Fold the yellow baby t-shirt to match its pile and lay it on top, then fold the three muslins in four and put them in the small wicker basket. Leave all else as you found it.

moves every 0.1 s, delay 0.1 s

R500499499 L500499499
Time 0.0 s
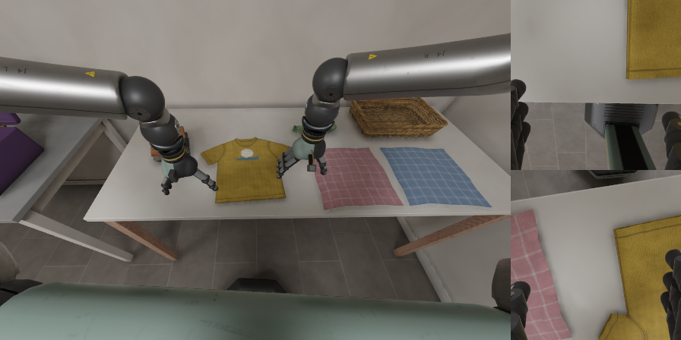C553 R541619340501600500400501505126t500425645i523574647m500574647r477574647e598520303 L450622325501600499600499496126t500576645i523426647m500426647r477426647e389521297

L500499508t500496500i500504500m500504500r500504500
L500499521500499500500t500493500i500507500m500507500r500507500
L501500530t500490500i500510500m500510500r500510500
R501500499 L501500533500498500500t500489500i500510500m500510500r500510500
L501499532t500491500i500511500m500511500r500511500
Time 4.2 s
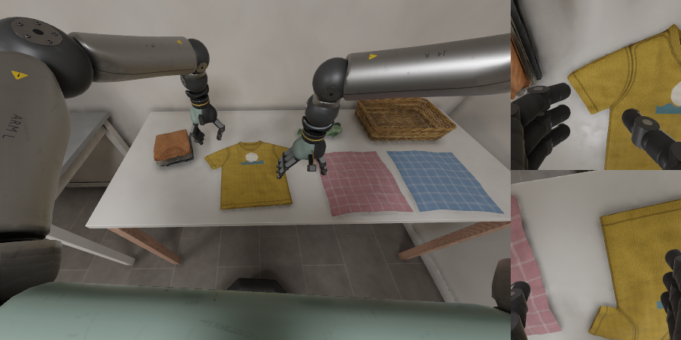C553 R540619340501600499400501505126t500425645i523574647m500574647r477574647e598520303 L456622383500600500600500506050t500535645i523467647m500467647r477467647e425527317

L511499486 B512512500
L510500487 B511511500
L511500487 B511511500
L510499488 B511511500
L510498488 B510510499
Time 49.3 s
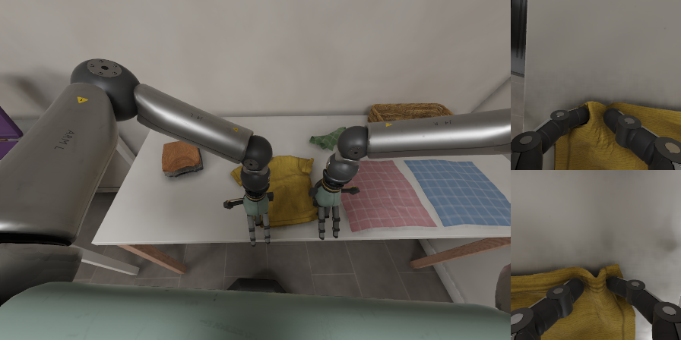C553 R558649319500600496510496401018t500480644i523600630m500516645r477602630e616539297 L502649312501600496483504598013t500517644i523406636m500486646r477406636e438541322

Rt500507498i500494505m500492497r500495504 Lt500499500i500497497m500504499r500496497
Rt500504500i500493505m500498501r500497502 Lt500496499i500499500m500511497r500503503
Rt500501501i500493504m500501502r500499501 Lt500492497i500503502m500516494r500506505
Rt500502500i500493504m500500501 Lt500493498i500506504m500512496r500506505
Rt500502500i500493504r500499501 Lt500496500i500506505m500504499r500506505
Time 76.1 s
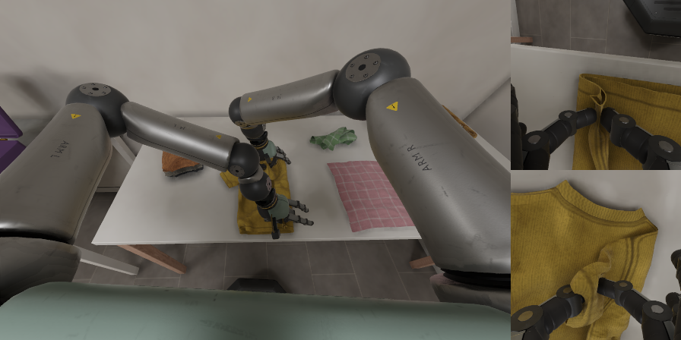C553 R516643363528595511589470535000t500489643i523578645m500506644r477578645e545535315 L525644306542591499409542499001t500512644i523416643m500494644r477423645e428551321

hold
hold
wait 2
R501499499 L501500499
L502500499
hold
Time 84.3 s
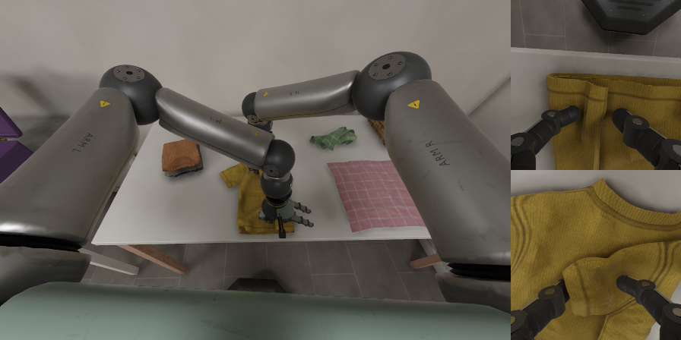C553 R510644362508600503592491538039t500471645i523601631m500528647r477598633e554536316 L520645306510599499401510500030t500525645i523398629m500477646r477398629e447543322

R490500494499500503500r500502498 L491500499501500504500
R488500494499500503500r500505496 L488500499501500504500
R487500494499500503500 L488500499500500503500
R488500494499500503500 L489500499500500503500
R489498494499500503500 L489498499500501503500
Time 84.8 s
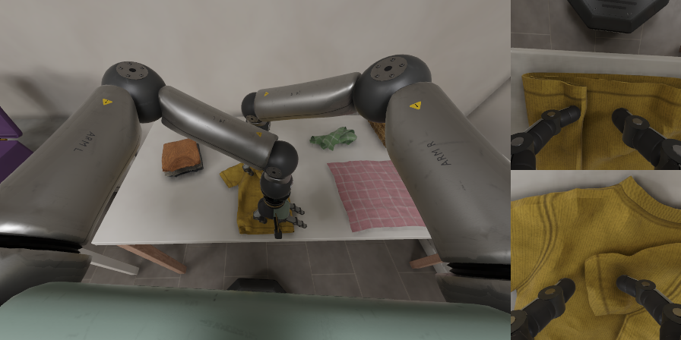C553 R505645359502600501592498538040t500471645i523601631m500528647r477600631e555537317 L515646306503600500400503500030t500525645i523397629m500477646r477398629e449542322

R493489495499505502500 L491489501500505502500e495488499
R496479497499510500500 L493480503500509501500e492481498
R497473498500512500500 L494475504500512500500e490480497
R498474497500512500500 L493475504500512500500e488482497
R498473498500512500500 L493474505500512500500e488481496
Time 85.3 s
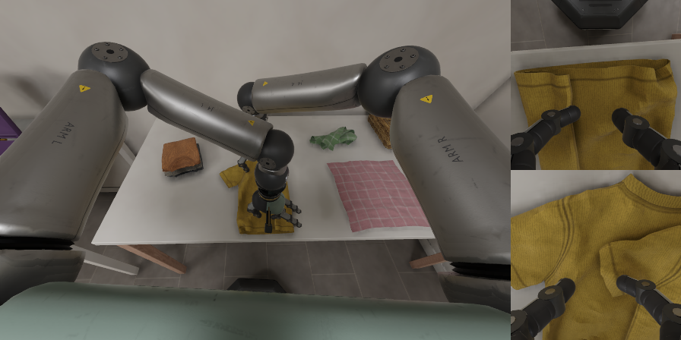C553 R501636358500600500597500525040t500471645i523601631m500528647r477602630e555534316 L510637308500600500401500515030t500525645i523397629m500477646r477398629e446535321

R498476498500511500500 L494477504500511500500
R499485498500507500500 L496486502500507501500
hold
hold
hold
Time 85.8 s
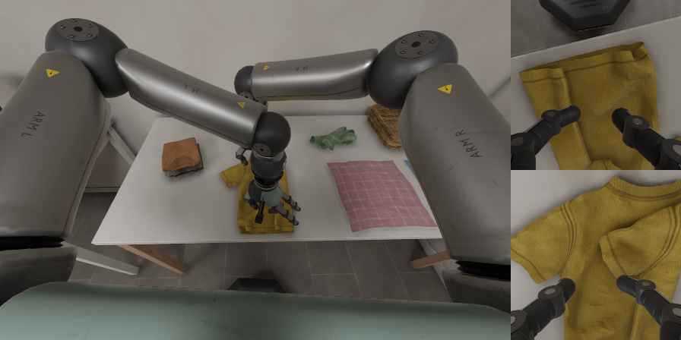C553 R500628357500600500599500512040t500471645i523601631m500528647r477602630e557530315 L508630310500600500404500528030t500525645i523397629m500477646r477398629e442528320

L500499499
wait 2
R499499499 L499499499
hold
L500499499
hold
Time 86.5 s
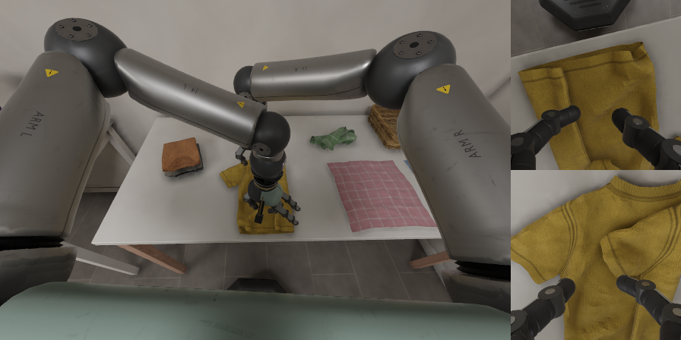C553 R500628357500600500599500512040t500471645i523601631m500528647r477602630e556530315 L508629310500600500404500527030t500525645i523397629m500477646r477398629e442528320

hold
R511499496500508500500t500504500i500502498m500496500 L489498500500507500500
R521498493500516500500t500503499i500501499m500496499 L477496502500513500500
R524498492500518500500t500507499i500499500m500491498r500499501 L473495503500515500500
R523498492500518500500t500502500i500502498m500498500r500501499 L473495503500516500500
R524498492500518500500t500503500m500497500r500501499 L473496503500516500500
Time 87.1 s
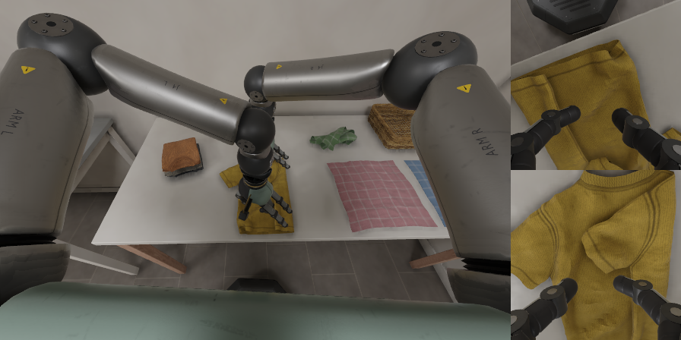C553 R507628355500600500600500493032t500474645i523600632m500524646r477601630e565530315 L500628311500600500409500542030t500525645i523397629m500477646r477398629e434526319

R524498492500519500500t500506499i500501499m500491498r500499501 L472496503500516500500e473492492
R524498493500518500500t500500501i500504496m500501500r500502498e521497496 L473496503500516501500e475492492
R524498492499518500500t500499500m500503501e518492495 L473496502500515501500
R524498492499518500500i500504496r500502498e519495495 L473495502500515501500
R522498491500518500500r500502498 L473495503500515500500
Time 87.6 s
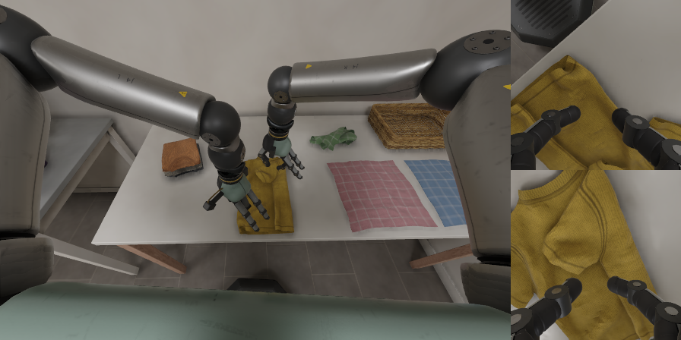C553 R520628352500600500591500459026t500477645i523598633m500520646r477601631e578529313 L485626313500600500426500567030t500525645i523397629m500477646r477398629e419523314

R515498486500518500500 L473496503500515500500
R506499480500518500500r500503497 L474496504500516501500
R501499476500518500500i500507494e507498497 L483497509500517501500
R501500476500518499500e505492496 L492498515500518500500
R502500476499519500500i500504496e506494496 L496499518500518500500
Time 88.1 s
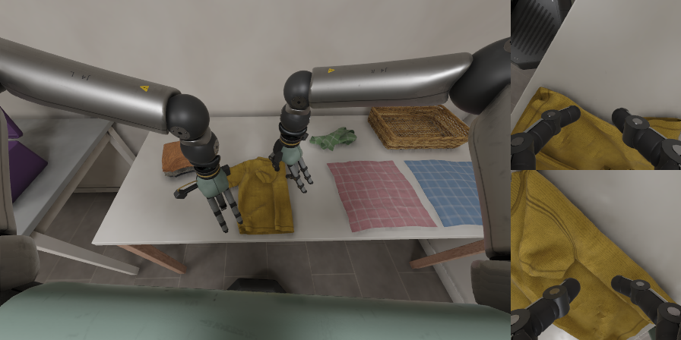C553 R527627343500600500572501431029t500475645i523598633m500523647r477601631e588529311 L472625316500600500449500586030t500525645i523397629m500477646r477398629e406521309

R502500476499519500500e509500497 L497500518500518501500
R502499476500518500500 L497499518500518501500
R502499477500518500500i500504497 L497499517500518500500
R501499476499518500500i500504496e506497497 L496499516500518500500
R500499476499518500500e502492497 L496499517501519500500
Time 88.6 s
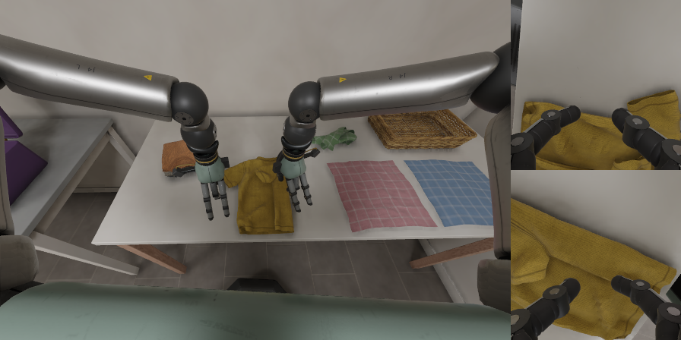C553 R527627331500600501544501410030t500475645i523599632m500523647r477601631e592528309 L470624326500600499482501598030t500525645i523397629m500477646r477398629e405521308

R497499479500519500500i500501499e498495499 L496499518501519500500
R493500482500519500500e496501502 L497500518500518500500t500501500m500499500
R491500484499518500500e495502503 L499502518500518500500
R490500484499518500500 L501503519500518500500
R490499483500518500500 L502504519500518500500
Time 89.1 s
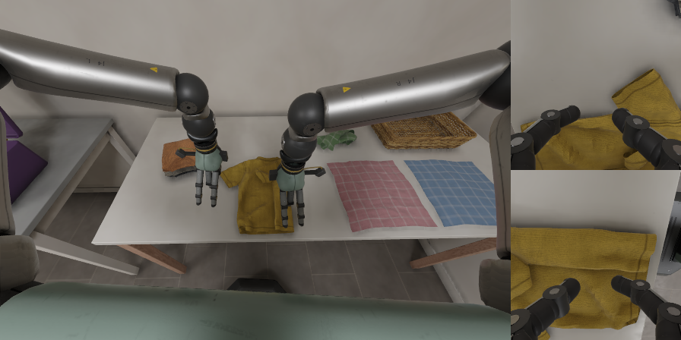C553 R525627321500600500510500401030t500475645i523603629m500523647r477601631e591526309 L468625337500600499517501599031t500525645i523397629m500477646r477398629e407520309

R490499482500518500500 L502504519501518500500
R491499483500518500500 L502504519501518500500e515499506
R490500484500518500500e490496503 L502504519500519500500
R491500484500519500500e487491501 L502504520500519500500
R490500484499518500500e488494502 L502504519501518500500
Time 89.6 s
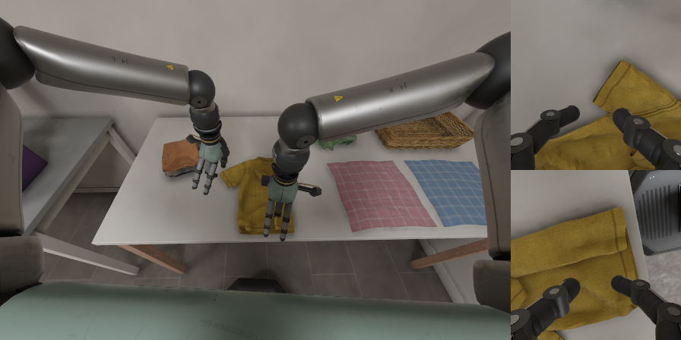C553 R519627312500600500476500403030t500475645i523603629m500523647r477601631e586526310 L469628348500600499550501587032t500526645i523397629m500476646r477398629e414520312

R487500489499518500500e487501504 L502504519501518500500e512507507
R483502494500519500500e484505506 L502504518500517500500e510512508
R481503498500519500500e483506506 L502508511500513501500e510513508
R481503498500518500500 L501511503500509501500
R482503497500518500500 L500512499500506501500
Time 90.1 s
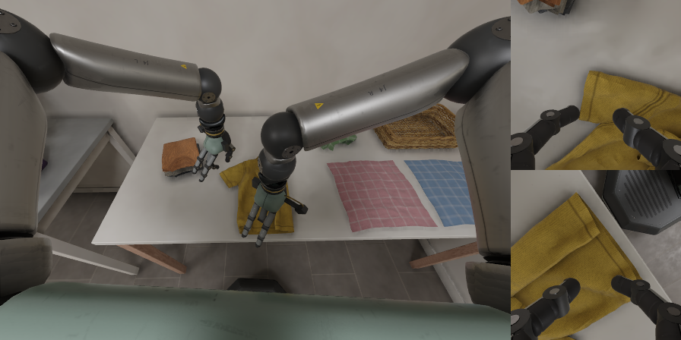C553 R512628307500600500444500417030t500475645i523603629m500523647r477601631e578526312 L470631358499600499574501567032t500526645i523397629m500476646r477398629e419524315

R483502497500518501500 L500512498499506501500
R482502497500518501500 L501512499499506501500
R483503497500518500500 L501511499500505501500e506511505
R482503497500518500500 L500507499500503501500e503508503
R482503498500518500500e481499501 Le502505502
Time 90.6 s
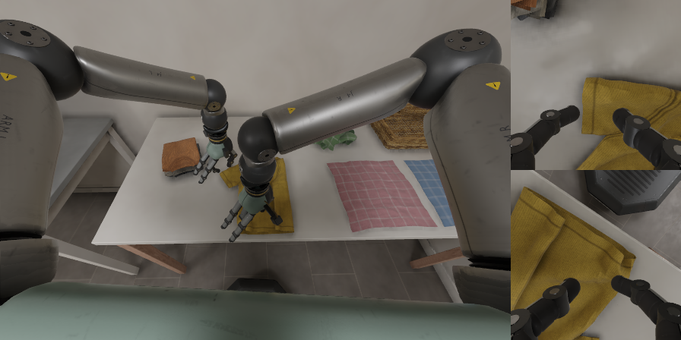C553 R502630306500600500419500441030t500475645i523603629m500523647r477601631e568530315 L470638358497600498581503558032t500526645i523397629m500476646r477398629e422528317

R485506498500517500500e484494500 L500499499
R488508499500516501500e487499500
R491510499500515502500
R491510499500515502500
R491509499500515501500
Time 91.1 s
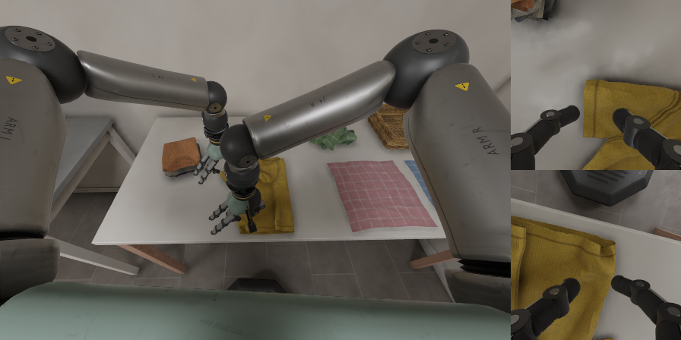C553 R494634306499600500405499470030t500475645i523603629m500523647r477601631e560530316 L470639358497600498582503558032t500526645i523397629m500476646r477398629e422529317

R490509498500515501500
R490510499500516501500
R491509499500515501500
R495505499500509501500
hold
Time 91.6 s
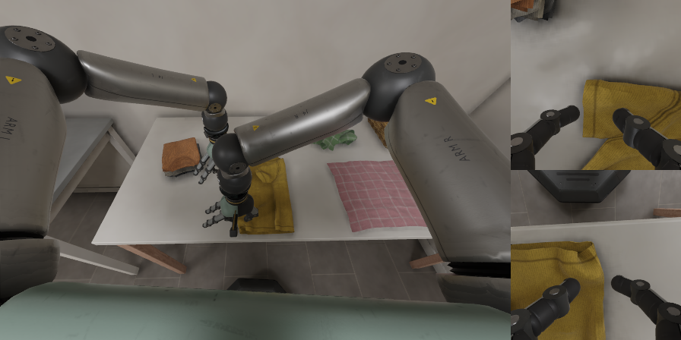C553 R488640306497600500400497499030t500475645i523603629m500523647r477601631e556537317 L470639358497600498582503558032t500526645i523397629m500476646r477398629e422529317

hold
hold
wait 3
R501499500
hold
hold
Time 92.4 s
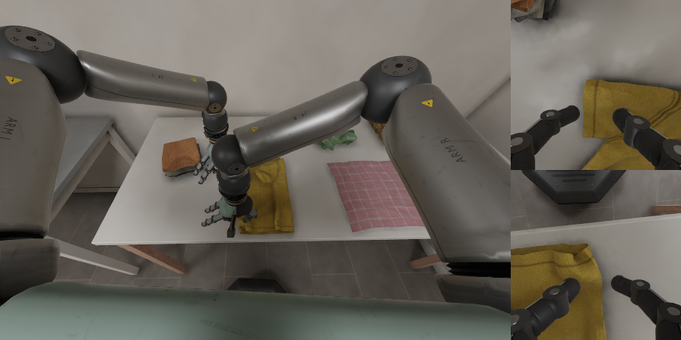C553 R488640306497600500400497501030t500475645i523603629m500523647r477601631e556538317 L470639358497600498582503558032t500526645i523397629m500476646r477398629e422529317

hold
R502504499 L501505499
R503509499 L501511499
R503512500 L500513498
R503511500 L500512499
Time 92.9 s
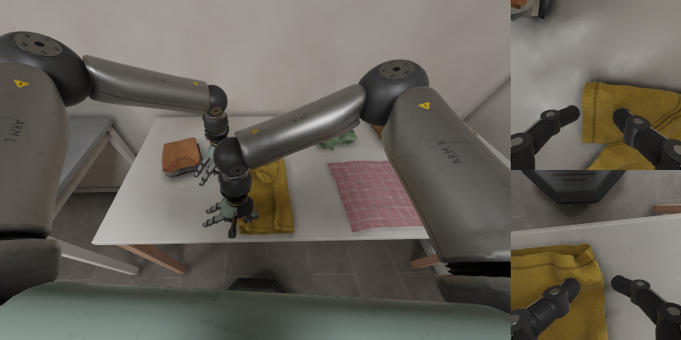C553 R489643306497600500400497501030t500475645i523603629m500523647r477601631e556539317 L470642358497600498582504558032t500526645i523397629m500476646r477398629e422531318

R503510499 L500512499
R503510500 L501511498e502513503
R503507500 L501507499e501514503
R502504499 L500505499e499512502
R500502499 L500502499
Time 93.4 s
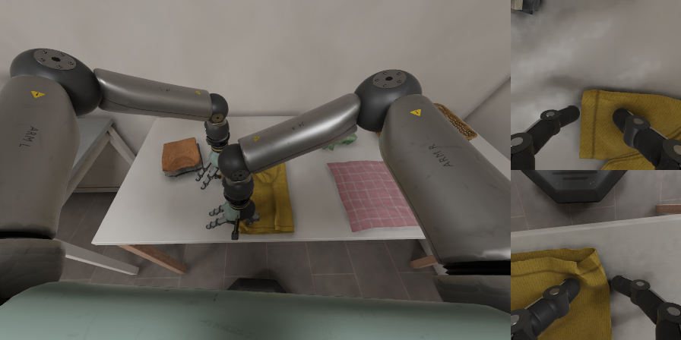C553 R490648307497600500400497501030t500475645i523603629m500523647r477601631e556543317 L470648358497600498582504558032t500526645i523397629m500476646r477398629e422536319

R500502498 L500502498
hold
R501500499
Rt500501501m500499500r500502498 Lt500499500m500501500
Rt500502500i500499501m500496499 Lt500498500m500503500
Rt500505499i500496504m500490497r500499500 Lt500494499i500504503m500509498r500503503
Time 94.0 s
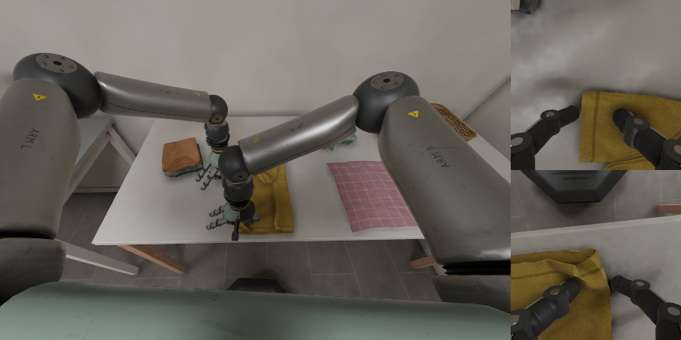C553 R490649307497600500400497501029t500476645i523603629m500522647r477600631e556544318 L470649358497600498582503558031t500526645i523397629m500477646r477398629e422538319

Rt500501500i500499500m500498500r500503498 Lt500490497i500506505m500515495r500506505
Ri500501499 Lt500489497i500506505m500515495
Rt500501500i500502498m500500501 Lt500490497i500506505m500512496r500506505
Rt500505499i500498502m500493498r500501499 Lt500494499i500506505m500505499r500506505
Rt500508498i500494505m500488496r500496503 Lt500498501i500507505m500499502r500507505
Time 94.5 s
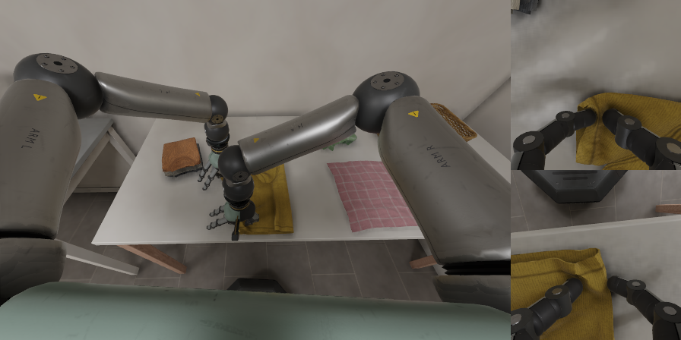C553 R490649307497600500400497501022t500478644i523602629m500518646r477601631e556543318 L470649357497600498582503558003t500514642i523405635m500494641r477404635e422538319

Rt500508498i500494505m500489496r500493506
Rt500508498i500494505m500491497r500493505 Lt500502502i500501500m500495503r500500499
Rt500507498i500494505m500493498r500495503 Lt500503502i500492494m500494503r500492494
Ri500493505r500497502 Lt500504502i500488491m500493503r500488491
Rt500505499i500493505m500495499r500494504 Lt500502502i500489492m500496502r500490492
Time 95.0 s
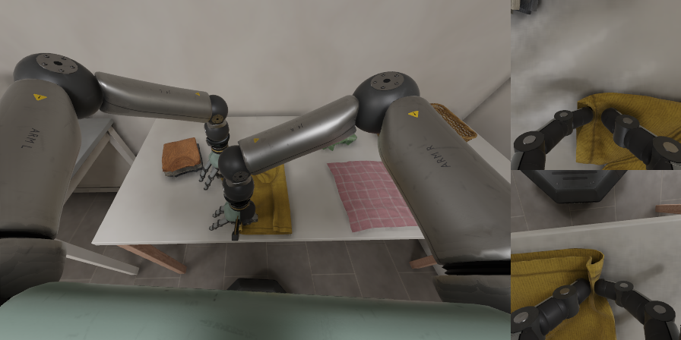C553 R490649307497600500400497501001t500487642i523594636m500506642r477590639e556544317 L470649357497600498582503558009t500515644i523406636m500489645r477405635e422538319

Rt500506498m500494498r500493504 Lt500499500i500495496m500502499r500495496
Ri500495503r500495503 Lt500495499i500502502m500509497r500501501
Rt500506499i500497502m500495499r500497501 Lt500492497i500506505m500514495r500505504
Rt500504499m500497499r500497501 Lt500494498i500506505m500510497r500507506
Ri500498501m500497500 Lt500497499i500506505m500504499r500507506
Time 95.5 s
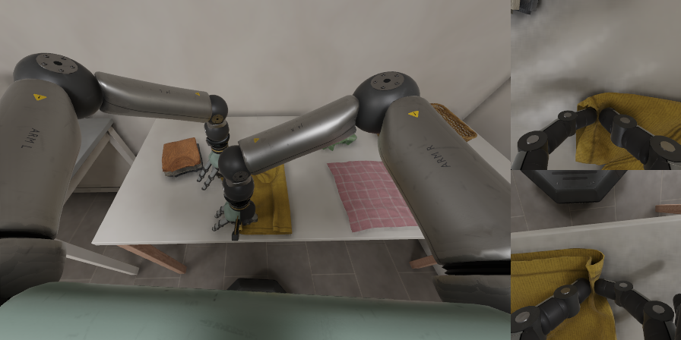C553 R490649307497600500400497501001t500487643i523586642m500505643r477584643e556544317 L470649357497600498582503558000t500512643i523402633m500494644r477402633e422538319

Rt500503499i500500499m500499500r500496502 Lt500499500i500506505m500501500r500506505
Rt500501500i500502498m500501501r500499500 Lm500499500r500502502
Ri500502498m500502501r500503498 Lt500500501i500501500m500499501r500499499
Ri500503498m500501501r500508496 Lt500499500i500497497r500496497
R500499499t500505498m500495498 L501498499t500496498i500497498m500505498
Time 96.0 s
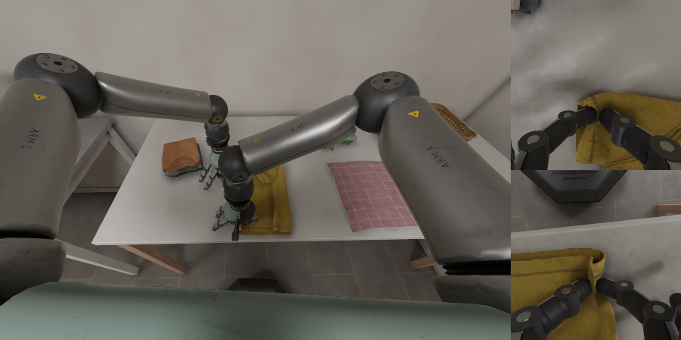C553 R490649307497600500400497501002t500487644i523587641m500507644r477582643e556543317 L470649357497600498582503558002t500512644i523408638m500493645r477408638e422538319

R500498499t500508497i500498501m500489495r500501499 Lt500492497i500504503m500512495r500498499
Ri500494503m500489495r500496502 Lt500492497i500507504r500502502
Ri500493504r500495503 L501497499500501501500i500505504r500504503
R502496499500500502500t500507497i500494503r500494503 L502489499500505501500t500492497i500505503m500512495r500504503
R502493499500500503500i500495502r500494503 L505480499500510502500i500505503r500503502
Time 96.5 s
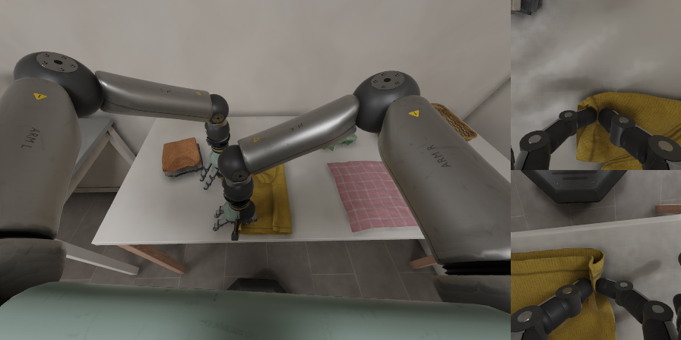C553 R490648307497600500400497501000t500488643i523582643m500506644r477584642e556543317 L470648357496600498583504556000t500511644i523410640m500494645r477408638e422537319

R503492499500500503500r500496502 L509476498500512503500i500501500
R505493499500500503500i500498501r500498501 L512477499500512503500t500491496
R505493499500500503500e512493499 L516478499499511503500r500501501
R505493499500500503500r500499500e513493499 L520479499499511503500r500502501
R507493499500500503500e516497499 L522481500500512503500r500501501
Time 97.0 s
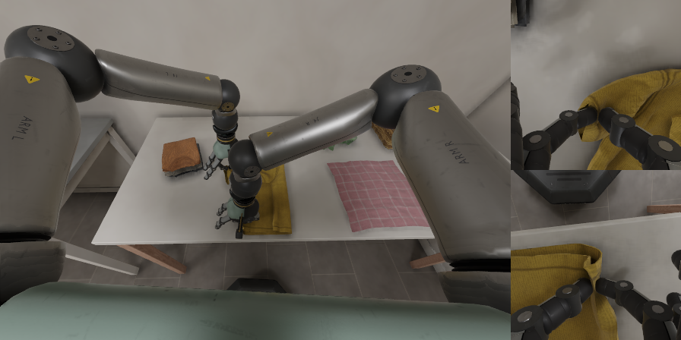C553 R491644307491600500400491501000t500489643i523578645m500506644r477579645e562541317 L476636357491600499592509537000t500511644i523417644m500494645r477411640e428529319

R508494499500500503500 L524483499500512503500
R508494498500500503500 L527485499500512503500
R508495499500500503500 L529487499500511502500
R509496499500500503500 L531490499500511502500
R509496499500500503500 L532492499500512503500
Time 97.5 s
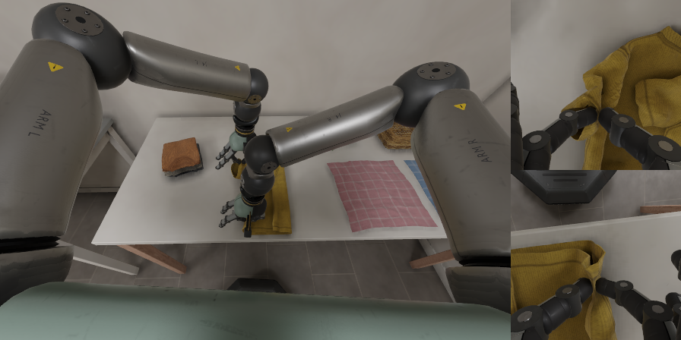C553 R495642307485599500401485501000t500489643i523578645m500506644r477578645e571540317 L490628358487599501598513516000t500511644i523417643m500494645r477413642e443524318

R509497499500500503500 L531496499500512503500
R508498499501500503500 L531499499500511502500
R508499499500500503500 L531502499500512502500
R508500499500500503500 L528504499500512502500
R508501499500500503500 L526507499500512502500
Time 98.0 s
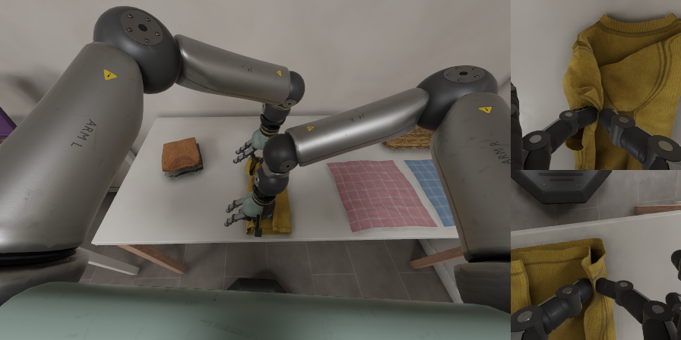C553 R500641307479598500402479501000t500489643i523578645m500507644r477578645e580540315 L507627358482598504598518493000t500511644i523417643m500494645r477413641e462524316

R507502499500500503500 L525509499500512502500
R506503500500500503500 L522512499501511503500
R505503500500500503500 L519514499501511503500
R504504499500500503500 L515517499500512502500e522521496
R503505499500500503500 L511518499500512502500e518521497
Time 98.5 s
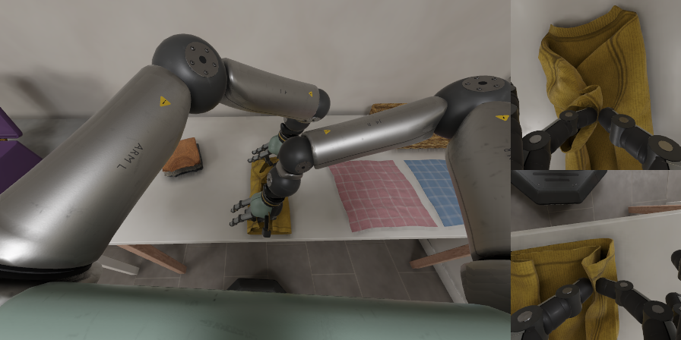C553 R503642307474596500404474501000t500489643i523578645m500507644r477578645e588543313 L519634358479597509593523472000t500511644i523417643m500494645r477413641e478530312

R501505499500500503500 L507520499500511502500e513521498
R500505499501500503500 L504519499500511502500e510522499
R500503499 L501511499501507501500
hold
L498499499500500500500
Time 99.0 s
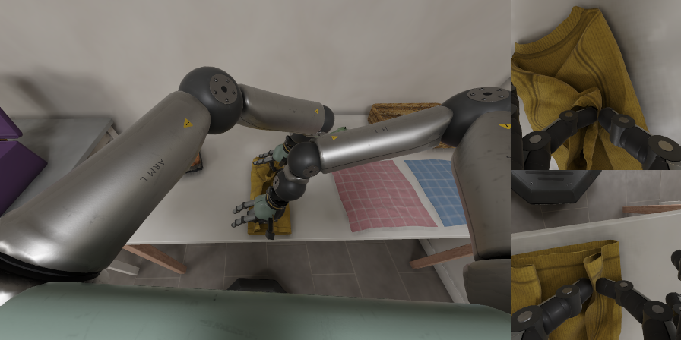C553 R504645307469595500405469501000t500489643i523578645m500507644r477578645e593547311 L522643358477597512586526456000t500511644i523417643m500494645r477413641e483539312

hold
L499499499
hold
hold
R498499499
R497499499 L498499498
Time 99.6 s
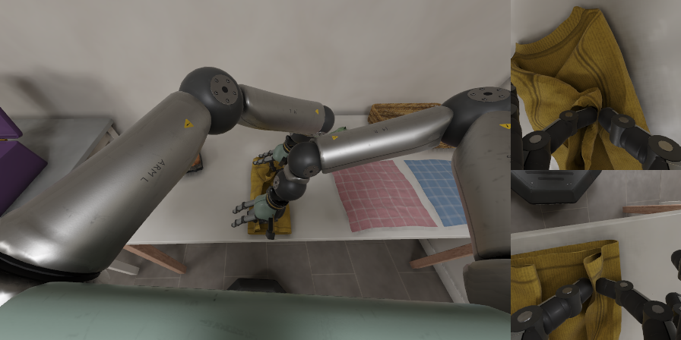C553 R504645307469595500405469501000t500489643i523578645m500507644r477578645e593547311 L522643359477597512586526456000t500511644i523417643m500494645r477413641e484539312

hold
L498499499
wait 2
R499500499
R499500499500500499500 L496500500500500499500
R500500499500500497500 L491501501499500498500
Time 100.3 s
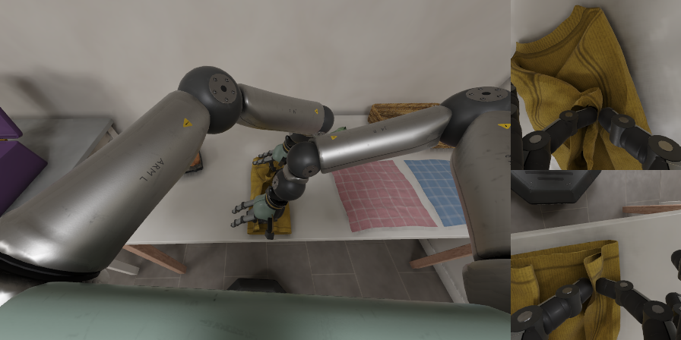C553 R503645307469595500405469500000t500489643i523578645m500507644r477578645e593547311 L522643358477597512586526456000t500511644i523417643m500494645r477413641e483539312

R501500500500500495500t500505498i500502499m500492496r500502499 L490501501498500496500t500493497i500494496m500509495r500497498
R501500499500500495500t500498500i500511494m500501500r500511495 L494500500498500496500t500502499i500493495m500498499r500492494
R502500499500500495500t500490501i500519489m500512502r500518490 L499499498498500496500t500512501i500487491m500486501r500487490e491505505
R504499498500500494500t500487502i500517489m500516503r500517489 L502499497498500496500t500515501i500482487m500482502
R503499499500500494500i500513491m500515502r500515489 L502500498498500496500t500514501i500483487m500483502e490507505
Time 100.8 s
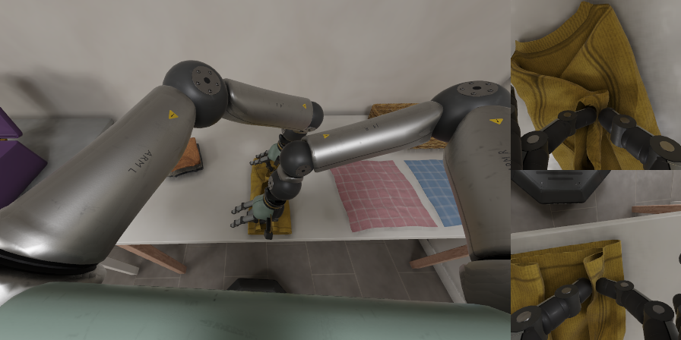C553 R505645307476597500403476501004t500487643i523587640m500509645r477587641e589545313 L520643359483598509587520455005t500513643i523414642m500491644r477409639e477539315

R502499499500500494500t500493501i500509493m500508501r500510492 L501500498498500496500i500489491m500491501r500494495
R502500499500500494500 L500499498498500496500t500504500i500496497
R502500499500500494500 L501498498498500496500i500498498
R503500498500500495500 L502499498498500496500r500496496
R503499498500500495500 L502500497498500497500
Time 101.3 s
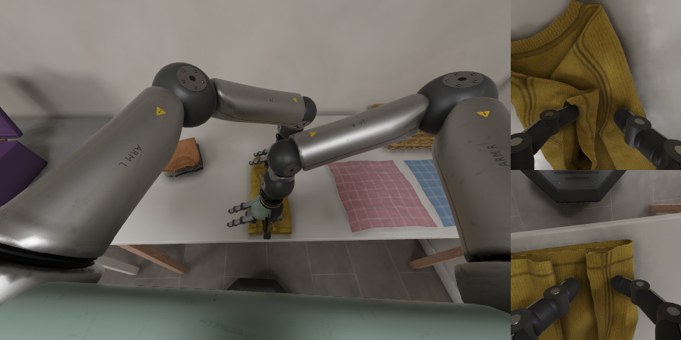C553 R507645307487599500401487501029t500476645i523602629m500522647r477603629e581542315 L521644358490599505589511455033t500527645i523399630m500476646r477402633e472540317

R505499499500500495500 L503499496498500497500
R507500499500500496500e493494500 L504499496499500497500
R509501498500500496500e498495500 L506500495499500497500
R509500498500500497500 L508500495499500497500
R510500499500500497500 L508499495499500497500r500496497
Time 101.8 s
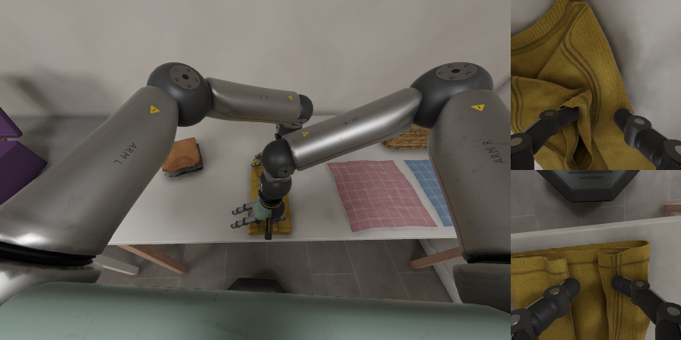C553 R511645306496600500400496500029t500475645i523603629m500522647r477603629e578539315 L524644357496600502589505455034t500527645i523397629m500475646r477403634e470540318

R510500499500500497500 L507499495499500497500
R510494500500497497500 L505493495499496498500
R510484503500491498500 L503482497499490499500r500496496
R509477505501487500500 L501474498500487499500
R509475505501487500500 L501472498500485500500r500496497e499486498
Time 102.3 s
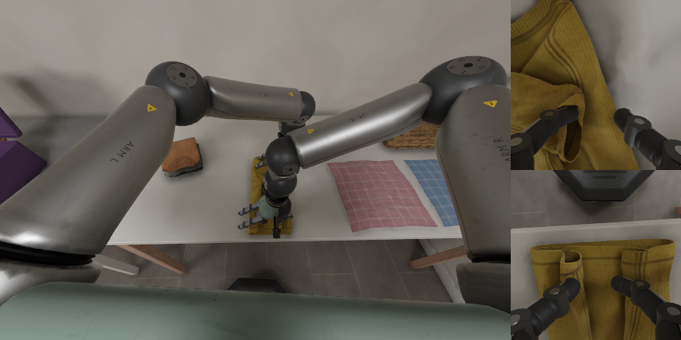C553 R517643307500600500400500494029t500475645i523603629m500522647r477603629e580536314 L527640355500600500592500461034t500527645i523397629m500475646r477400632e469539318

R509474505500486500500 L500472498500484500500r500498498e501484497
R510475506500486500500 L500472498500485500500r500496496e501486497
R513480510500486499500t500497500m500503500 L495479501500485500500t500503500m500497500r500498498e497492499
R517486518500486499500t500495500m500506500 L487488507500483500500e492495501
R519492524500486500500m500505500 L480495511500482500500m500497500e490496502
